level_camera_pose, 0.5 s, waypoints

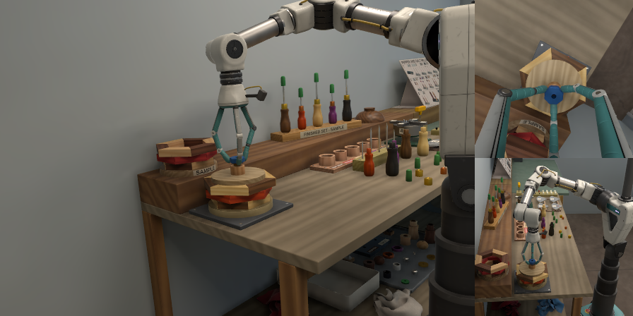R -18 253 1124, 0 100 0, -76 0 -65, 33, tips 0 -22 199, 19 12 199, -21 12 199. Base. Camera 403, -2 22 98, 100 7 0
R495563531500600500424500435033t500500500i500500500m500500500 B500500500

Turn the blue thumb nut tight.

R495563531500600500436500423035t500499500i501501500m498501500
